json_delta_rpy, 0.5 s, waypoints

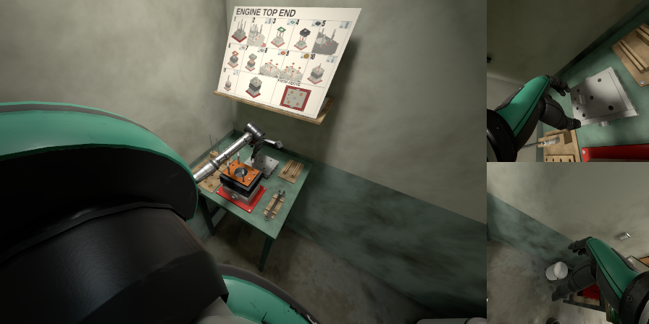R 378 -440 493, 0 0 -100, 100 0 0, 96, tips 15 -12 123, 21 106 124, 4 106 125, -13 107 122, -28 104 102. L 541 425 97, -8 17 -98, -93 -36 2, 65, tips 15 -7 126, 23 -87 125, 6 -86 125, -10 -40 65, -21 -39 59. Base. Head 43 45. Camera 64 56 641, 51 48 -71, 68 -73 -1

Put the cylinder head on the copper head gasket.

{"right": {"position": {"x": -0.1, "y": -0.1, "z": 0.0}}, "left": {"position": {"x": -10.9, "y": 2.2, "z": -6.5}, "rotation": {"roll": -5.8, "pitch": 1.1, "yaw": 19.0}, "grip": 0.64, "thumb": {"thumb_x": -0.1, "thumb_y": 0.6, "thumb_z": -1.6}, "index": {"index_x": 0.1, "index_y": -1.3, "index_z": 0.0}, "middle": {"middle_x": 0.1, "middle_y": -2.4, "middle_z": 0.4}, "ring": {"ring_x": 0.0, "ring_y": 0.0, "ring_z": 0.1}, "little": {"little_x": 0.9, "little_y": 0.0, "little_z": 0.8}}, "base": {"forward": 0.1, "left": 0.0, "turn_left": 0.0}}
